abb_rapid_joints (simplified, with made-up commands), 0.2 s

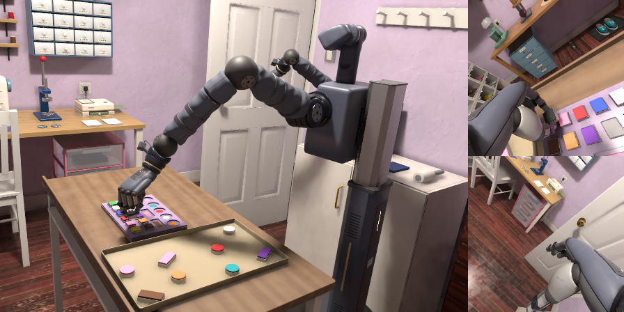R joints 84 44 -55 111 -117 102 -124, 540 -184 313, 0 0 -100, 100 0 0, 96, tips 15 -12 123, 21 106 124, 4 106 125, -13 107 122, -28 104 102. L joints -8 117 -52 90 71 -31 107, 283 758 71, -1 0 -100, -6 -100 0, 11, tips 16 -29 125, 15 -65 125, 7 -44 63, -10 -43 56, -22 -42 51. Torso joints 665. Camera -649 1389 616, 63 -72 -30, -73 -67 8
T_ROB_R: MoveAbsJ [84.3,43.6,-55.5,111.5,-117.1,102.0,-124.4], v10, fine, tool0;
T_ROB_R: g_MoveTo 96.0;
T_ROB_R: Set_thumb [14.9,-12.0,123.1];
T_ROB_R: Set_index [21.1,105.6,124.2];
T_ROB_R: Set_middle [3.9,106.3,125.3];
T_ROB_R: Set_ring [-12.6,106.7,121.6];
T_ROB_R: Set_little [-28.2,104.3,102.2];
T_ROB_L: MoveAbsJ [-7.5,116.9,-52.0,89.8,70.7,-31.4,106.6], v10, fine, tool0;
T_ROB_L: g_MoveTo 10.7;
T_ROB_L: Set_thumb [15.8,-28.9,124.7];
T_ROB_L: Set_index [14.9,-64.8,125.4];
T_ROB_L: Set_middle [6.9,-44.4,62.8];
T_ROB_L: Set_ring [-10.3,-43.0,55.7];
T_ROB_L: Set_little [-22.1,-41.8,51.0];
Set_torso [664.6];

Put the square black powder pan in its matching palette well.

T_ROB_R: MoveAbsJ [84.2,43.7,-55.5,111.5,-117.2,101.9,-124.4], v10, fine, tool0;
T_ROB_L: MoveAbsJ [-11.3,113.9,-40.2,89.7,68.8,-38.9,105.4], v300, fine, tool0;
T_ROB_L: g_MoveTo 0.0;
T_ROB_L: Set_thumb [17.0,-41.1,121.6];
T_ROB_L: Set_index [17.1,-53.1,122.6];
T_ROB_L: Set_ring [-10.6,-43.5,55.4];
T_ROB_L: Set_little [-21.8,-42.0,51.2];
